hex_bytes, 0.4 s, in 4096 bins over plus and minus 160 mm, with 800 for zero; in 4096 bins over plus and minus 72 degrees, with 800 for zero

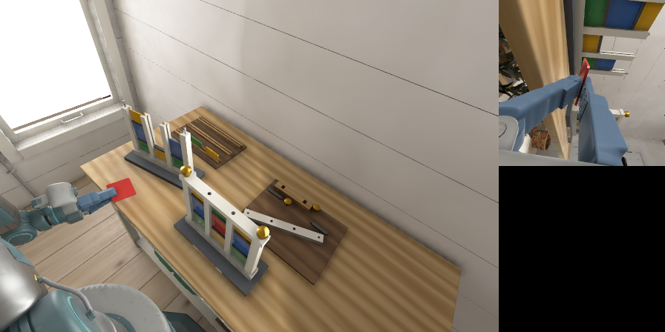R -390 701 479, 80 5 60, 16 -98 -14, 2. Base. Camera 1500, 8 73 68, 99 -11 0

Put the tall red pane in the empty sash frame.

947AC89E884A56DA86FF9800800800
